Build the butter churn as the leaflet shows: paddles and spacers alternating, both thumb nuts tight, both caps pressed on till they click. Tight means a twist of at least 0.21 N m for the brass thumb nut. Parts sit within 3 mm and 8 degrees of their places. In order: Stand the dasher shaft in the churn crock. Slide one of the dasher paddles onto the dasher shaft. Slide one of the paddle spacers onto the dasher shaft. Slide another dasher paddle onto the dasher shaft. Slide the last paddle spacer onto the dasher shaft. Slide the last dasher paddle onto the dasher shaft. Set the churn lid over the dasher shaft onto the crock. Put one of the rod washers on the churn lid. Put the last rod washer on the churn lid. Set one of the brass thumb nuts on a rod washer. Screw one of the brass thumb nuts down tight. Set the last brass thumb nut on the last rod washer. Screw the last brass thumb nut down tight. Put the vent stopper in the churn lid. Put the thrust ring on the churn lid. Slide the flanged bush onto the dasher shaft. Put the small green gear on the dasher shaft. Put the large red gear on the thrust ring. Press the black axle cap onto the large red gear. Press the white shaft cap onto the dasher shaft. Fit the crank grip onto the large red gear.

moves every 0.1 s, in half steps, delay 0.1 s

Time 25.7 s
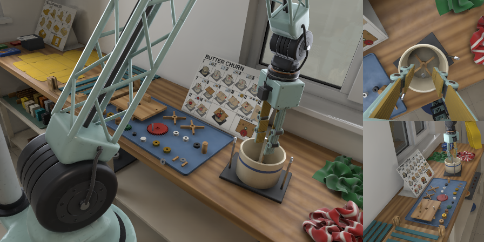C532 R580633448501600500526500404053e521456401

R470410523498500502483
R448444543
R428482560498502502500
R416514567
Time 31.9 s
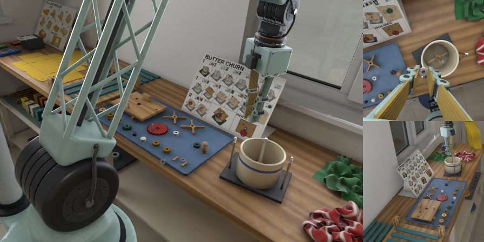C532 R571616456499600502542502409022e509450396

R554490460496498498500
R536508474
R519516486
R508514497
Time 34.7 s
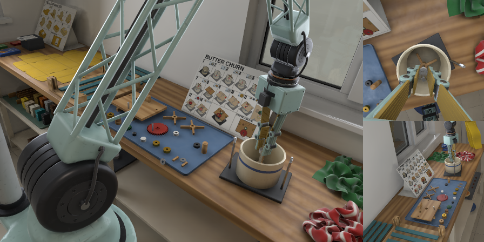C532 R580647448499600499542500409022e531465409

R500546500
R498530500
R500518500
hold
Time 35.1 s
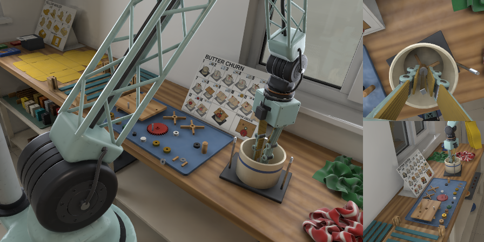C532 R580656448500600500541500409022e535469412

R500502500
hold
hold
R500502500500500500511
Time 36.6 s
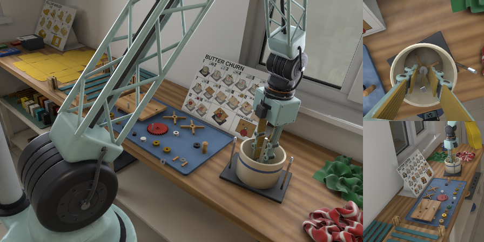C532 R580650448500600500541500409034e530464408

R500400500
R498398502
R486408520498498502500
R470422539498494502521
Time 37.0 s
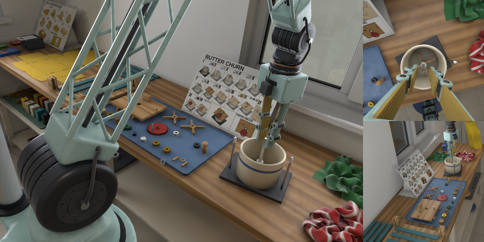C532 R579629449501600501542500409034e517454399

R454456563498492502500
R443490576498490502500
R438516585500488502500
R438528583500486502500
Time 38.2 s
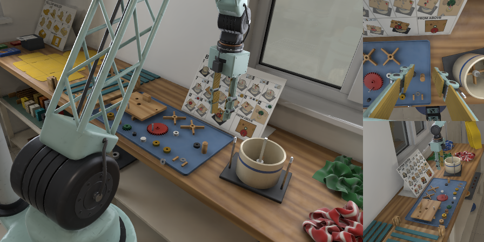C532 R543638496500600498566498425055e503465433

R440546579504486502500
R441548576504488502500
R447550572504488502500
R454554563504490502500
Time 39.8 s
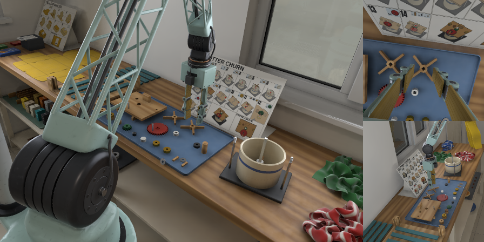C532 R523662521500600500576500435055e498482457

R500528500
R500520500
R500516500
R500512498
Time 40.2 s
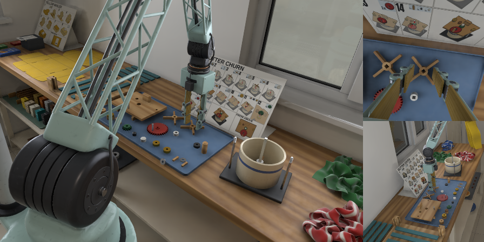C532 R523669521500600500576500435055e499487461

R500512500
hold
hold
R500498500500500500460
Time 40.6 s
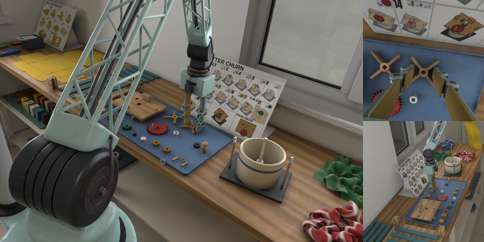C532 R523671521500600500576500435055e500488462

R500500500500500500460
R500500500500500500460
R500500500500500500460
R500500500500500500490
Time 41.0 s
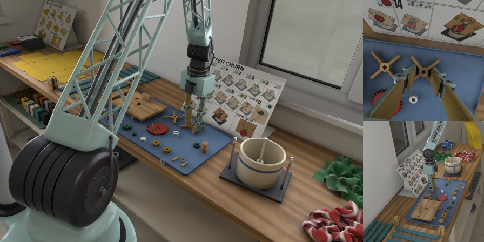C532 R523671521500600500576500435042e500488462

R500500500500500500490
R500500500500500500490
hold
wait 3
R504480496
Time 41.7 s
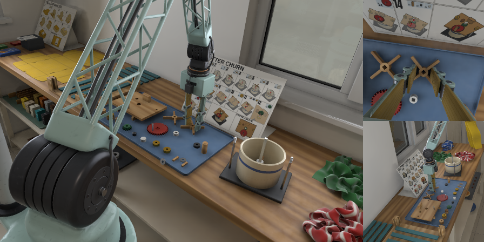C532 R523671521500600500576500435041e500488462

R509458489500502500500
R521438472500508500500
R534434454500512500500
R544436439498514502500
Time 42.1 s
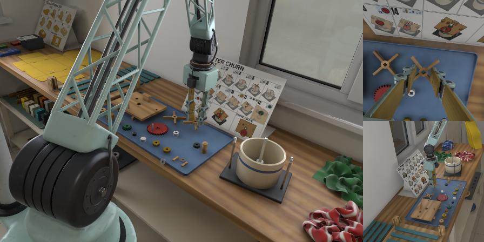C532 R528660516500600501573500431041e500479452

R551442432498516500500
R557448430498518500500
R557448428496518500500
R557450428496520500500
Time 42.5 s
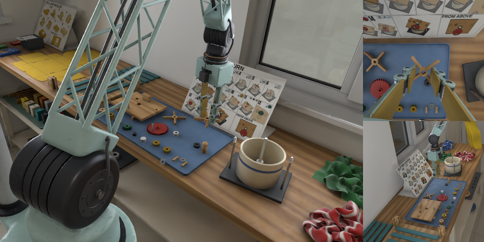C532 R540647501500600502563502422041e505469437

R555452430496520500500
R555450428496520498500
R557450428496520498500
R557450428496520498500
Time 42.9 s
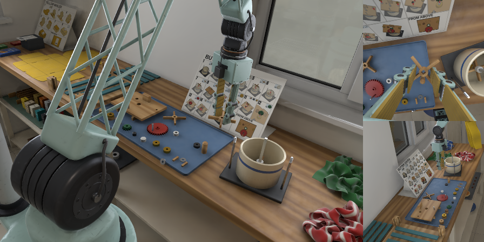C532 R552636486500600502551502414041e508461423

R557450428496522498500
R555450428496520500500
R557448430496518500500
R557450428496518498500
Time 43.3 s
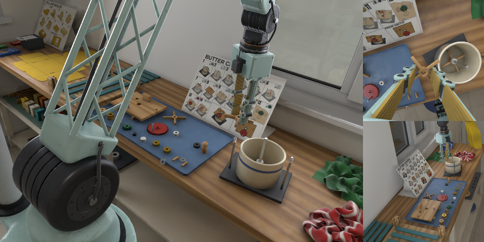C532 R564625470499600502537502407041e510455409

R557450428496518498500
R555454430496516498500
R554460434496514498500
R546476443
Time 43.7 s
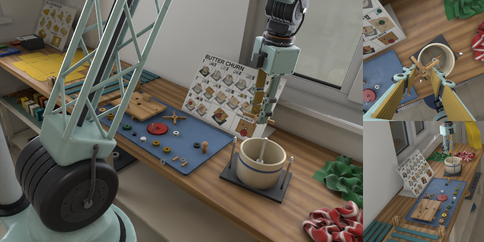C532 R576615455500600502526502403041e511450397

R538490454496504498500
R523506472
R513514487
R506512497
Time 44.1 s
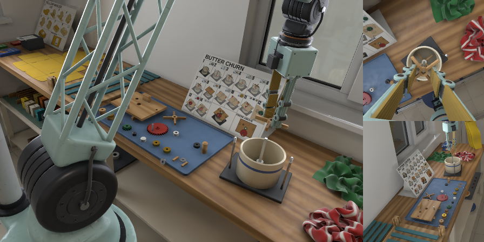C532 R581615448500600501524501403041e513450394

hold
R498500500
hold
hold
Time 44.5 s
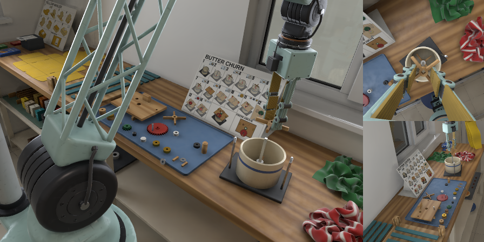C532 R581616448500600500524500403041e513451395

hold
R496518498
R490538499
R492548499
R496544498500500500500
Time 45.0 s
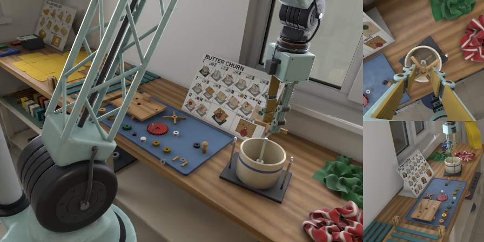C532 R580621448500600500524500403041e516453397

R500534500
R498524500
R498516500500500500500
R500514500
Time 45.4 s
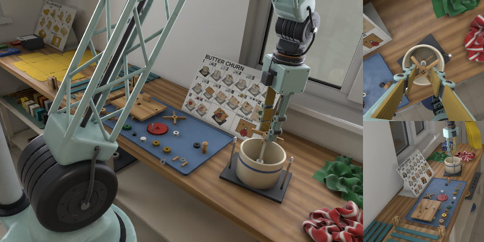C532 R580628448500600500524500403041e519455400

hold
R500502500
hold
hold
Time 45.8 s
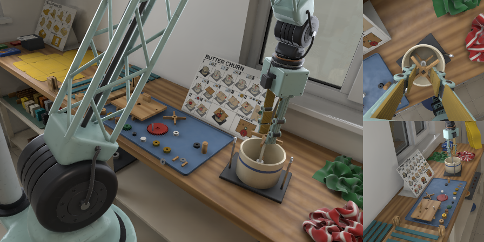C532 R580630448500600500524500403041e520455400

R500518500
R500540500
R502556502
R500560500
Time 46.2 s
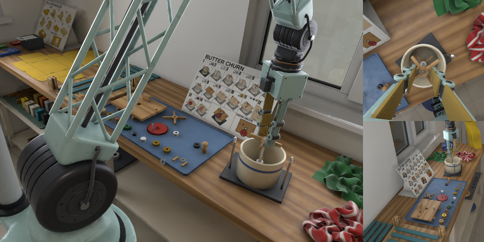C532 R580635448499600500524500403041e524459404

R500560500
R500560498
R498548498
R500538500
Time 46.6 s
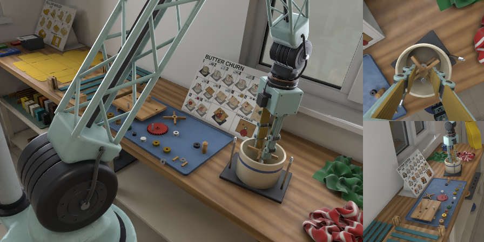C532 R580648448499600499524500403041e531465409

R500524500
R500516500
hold
R500502500
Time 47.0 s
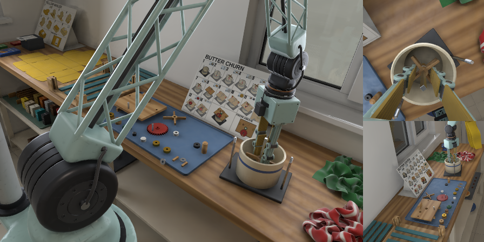C532 R580653448500600500524500403041e533467411

hold
hold
R498500500500500500511
hold
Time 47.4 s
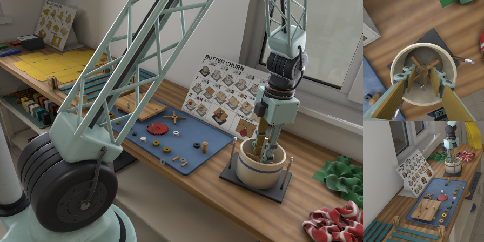C532 R580653448500600500524500403041e533467411

R500500500
hold
hold
hold
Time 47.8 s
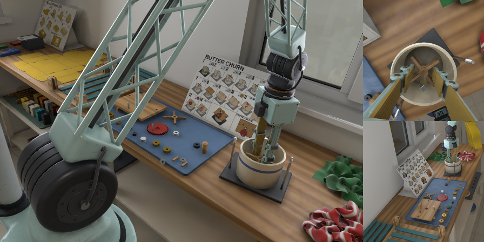C532 R580653448500600500524500403053e533467411

R500476500
R500450500
R498420500
R500404500
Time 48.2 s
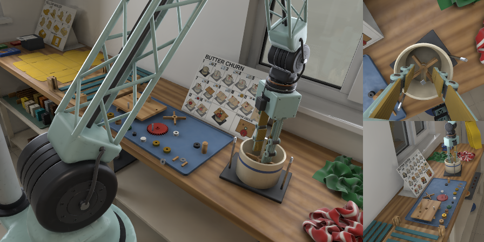C532 R580644448500600500524500403053e527461406

R496392502
R489394509498500502483
R463424532
R435458555
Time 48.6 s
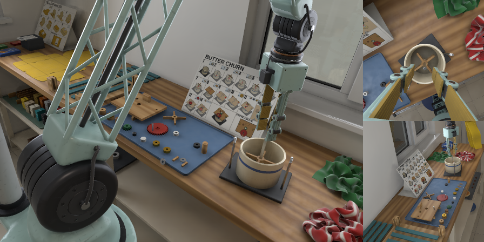C532 R576622451500600500524500403047e514452398

R419494569
R415518571
R417532569
R417540569
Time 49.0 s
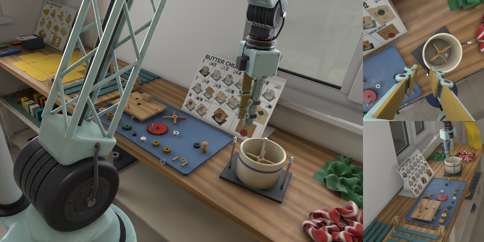C532 R558624465501600499524498403036e506452407

R416544567
R416546567
R416546567
R418546567
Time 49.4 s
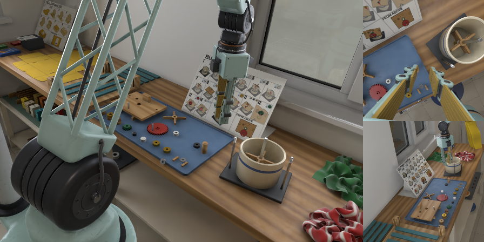C532 R541633479501600498524498403036e500456419

R418546567
R418546567
R419546569
R418548567
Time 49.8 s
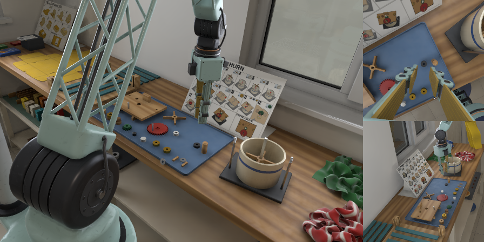C532 R523643493501600498524498403036e494462433

R420550562
R427556558
R444558546
R463556532
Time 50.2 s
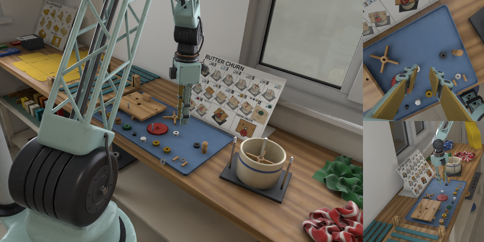C532 R508654505501600498524498403036e488470447

R480544516
R490532505
R496516500504500502500
R500506500
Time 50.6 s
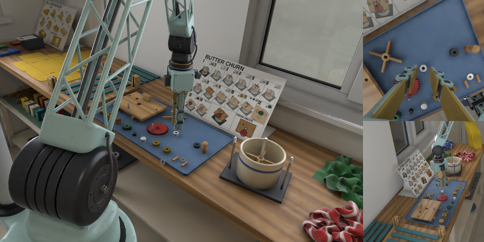C532 R505661507500600499524499403036e488474452

hold
hold
hold
R498514500
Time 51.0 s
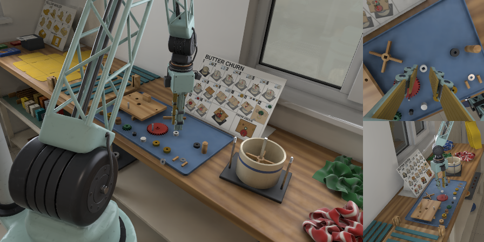C532 R505661507500600500524500403036e488474452

R498528500
R498534500
R500528500
R500520500
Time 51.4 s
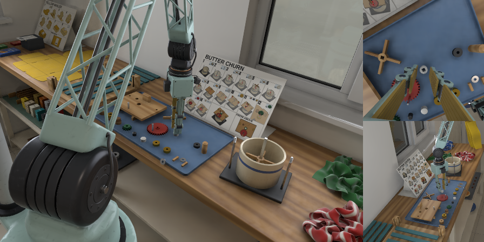C532 R505668507500600500524500403036e489478456

R500516500
R500514500
R500512500
hold
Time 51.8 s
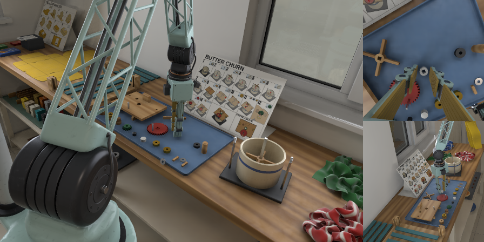C532 R505671507500600500524500403036e490480458

hold
R500500500500498500464
hold
hold
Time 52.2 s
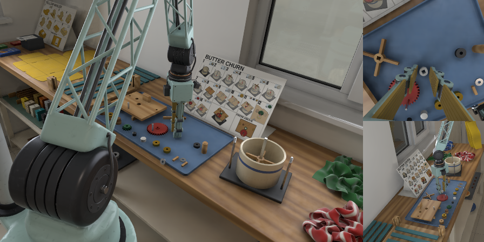C532 R505671507500600500525500403025e490480458

hold
hold
hold
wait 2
R504480498
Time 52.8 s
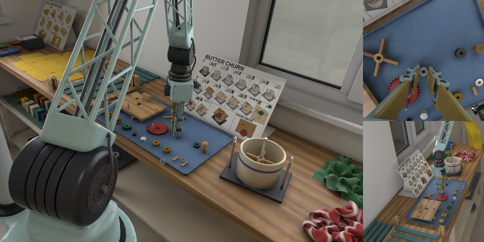C532 R505671507500600500525500403022e490480458

R511458491
R528438477
R547432465500498500500
R561434452498496500500
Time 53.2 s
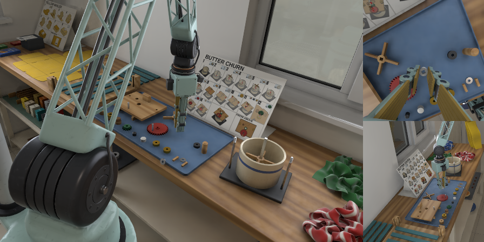C532 R511659503500600501526501403022e491472448

R569440445498496500500
R573448444498496498500
R573448442496494498500
R573448442496494498500
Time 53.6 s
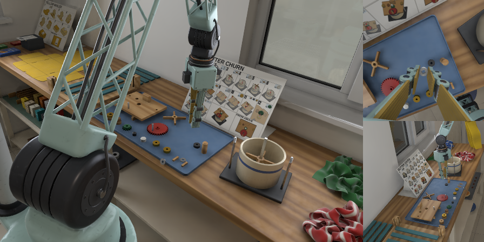C532 R526647491499600502530502404022e498463433

R573448442496496498500
R573450442496496498500
R573450442496494498500
R575450442498494498500
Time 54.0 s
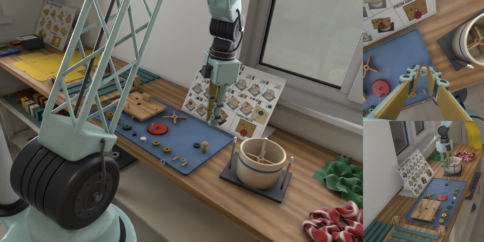C532 R542635479499600501533502406022e503457419

R575450442498494496500
R575450442496494496500
R575450442
R577452442496496498500
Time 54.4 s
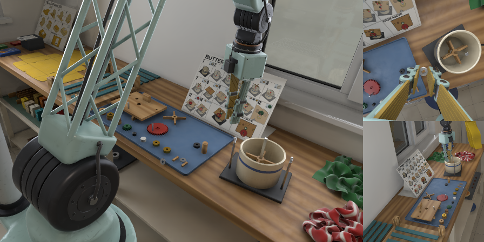C532 R556626468499600502537502407022e505453409

R575454442496494498500
R575458444
R571462445496498496500
R561476452498498496500
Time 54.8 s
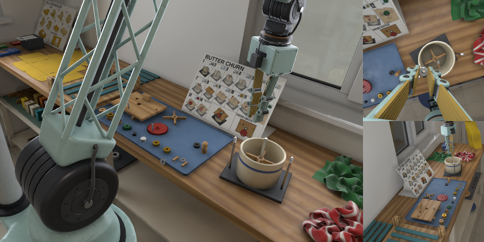C532 R574615454499600501540502408022e510450396

R550492461
R532510477
R517518490
R506514497
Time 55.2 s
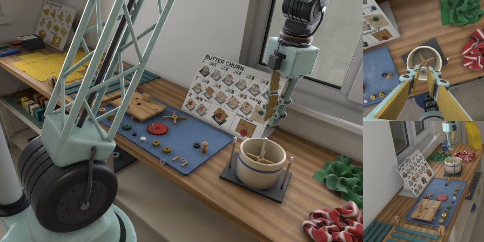C532 R581615449499600501540501408022e513451394

hold
hold
hold
hold
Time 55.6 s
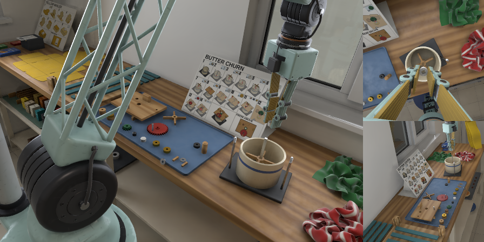C532 R581616448500600500540500408022e513451395

R496518500500498502500
R492538499
R494550499498498500500
R496546498
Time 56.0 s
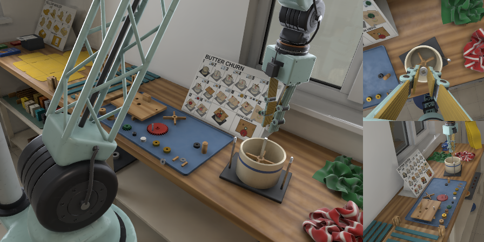C532 R580623448499600499542500409022e517453398

R498534500500498500500
R498524500
R500516500
R500514500
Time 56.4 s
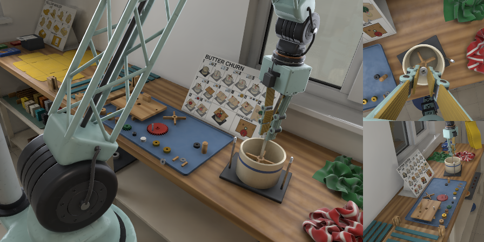C532 R580629448499600499542500409022e520455400

hold
R500502500
hold
hold
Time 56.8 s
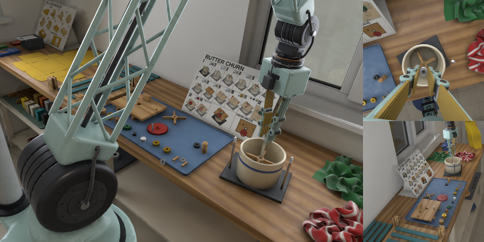C532 R580630448499600499542500409022e520456400

R500518500
R500534500
R500550500
R500552500
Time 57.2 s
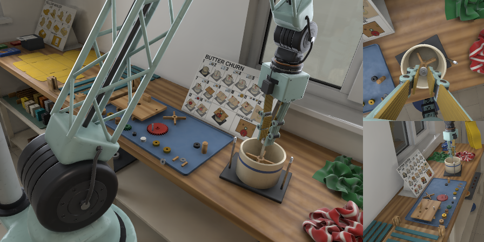C532 R580636448499600499542500409022e524459403

R500554500502500498500
R500550500
R500540500
R500530500
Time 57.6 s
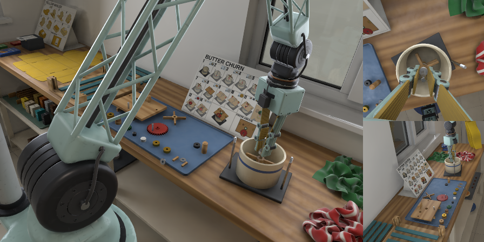C532 R580646448499600499542500409022e529463407

R500520500
R500512500
hold
hold
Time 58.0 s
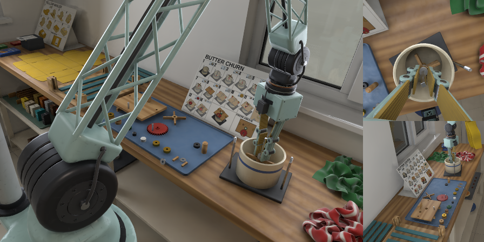C532 R580650448500600500542500409022e531465409

hold
R500500500500500500511
hold
hold
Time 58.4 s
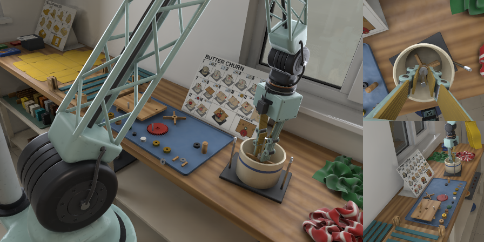C532 R580650448500600500542500409034e531465409

hold
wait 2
R500478500
R500452500
R498422500
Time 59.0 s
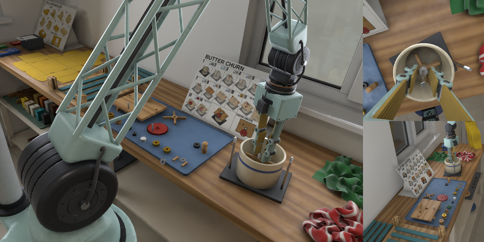C532 R580648448500600500542500409033e530464408

R498408502
R493400509
R482404520498498502521
R463436548498494502500
